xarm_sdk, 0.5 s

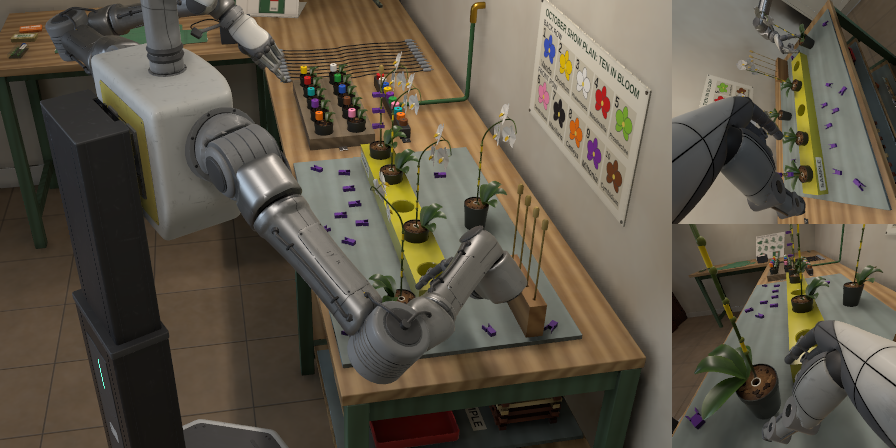R 418 -297 78, -51 43 -75, 64 76 0, 56, tips 10 1 134, 16 100 136, 7 47 81, -11 43 72. L 463 381 332, 50 5 -86, -9 100 0, 55, tips 11 -2 134, 16 -100 135, 7 -47 80, -11 -44 71. Base. Camera -464 -1378 1163, 45 71 -54, 84 -54 -2
right.set_servo_cartesian([418.4, -297.1, 78.0, -179.9, -41.7, 139.8])
right.set_gripper_position(462)
right.move_thumb(10.4, 0.7, 134.1)
right.move_index(16.0, 99.6, 135.8)
right.move_middle(6.7, 46.8, 80.5)
right.move_ring(-10.7, 43.4, 71.6)
left.set_servo_cartesian([463.3, 380.6, 331.9, 180.0, 30.1, -174.7])
left.set_gripper_position(452)
left.move_thumb(10.7, -2.4, 134.1)
left.move_index(15.9, -100.0, 135.4)
left.move_middle(6.7, -47.4, 80.2)
left.move_ring(-10.8, -43.8, 71.4)
base.move(0.0, 0.0, 0.0)

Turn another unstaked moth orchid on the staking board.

right.set_servo_cartesian([390.4, -275.0, 70.6, -180.1, -41.7, 139.5])
right.set_gripper_position(414)
right.move_thumb(10.8, 9.3, 134.1)
right.move_index(16.6, 92.6, 135.8)
right.move_middle(6.7, 46.8, 79.5)
right.move_ring(-10.7, 43.4, 70.7)
left.set_servo_cartesian([463.1, 380.7, 331.9, 180.0, 30.1, -174.7])
left.set_gripper_position(453)
left.move_thumb(10.8, -3.0, 134.1)
left.move_middle(6.7, -47.4, 80.3)
left.move_ring(-10.8, -43.7, 71.5)
base.move(-0.1, -0.2, 0.0)
